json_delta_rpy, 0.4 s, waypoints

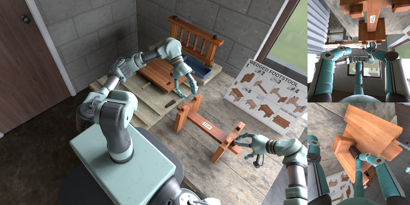R 535 -223 955, 1 71 -71, 2 71 71, 64, tips 0 -102 136, 8 5 147, -7 5 146. L 490 75 1117, -16 -75 -64, 91 15 -40, 44, tips 0 30 147, 26 -15 147, -26 -15 146. Base. Camera -78 -211 1790, 46 43 -78, 70 -71 2

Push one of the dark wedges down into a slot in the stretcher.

{"right": {"position": {"x": -0.1, "y": 1.1, "z": -6.4}, "rotation": {"roll": 0.0, "pitch": 0.4, "yaw": 0.0}, "grip": 0.42, "thumb": {"thumb_x": 0.0, "thumb_y": 0.8, "thumb_z": 0.8}, "index": {"index_x": -11.9, "index_y": -11.1, "index_z": -7.9}, "middle": {"middle_x": 11.2, "middle_y": -10.1, "middle_z": -7.0}}, "left": {"position": {"x": 0.9, "y": -0.1, "z": -0.3}, "thumb": {"thumb_x": 0.0, "thumb_y": -0.1, "thumb_z": 0.0}, "index": {"index_x": -0.5, "index_y": 0.0, "index_z": -0.1}, "middle": {"middle_x": 0.0, "middle_y": -0.1, "middle_z": 0.1}}, "base": {"forward": 0.1, "left": -0.2, "turn_left": 0.0}}
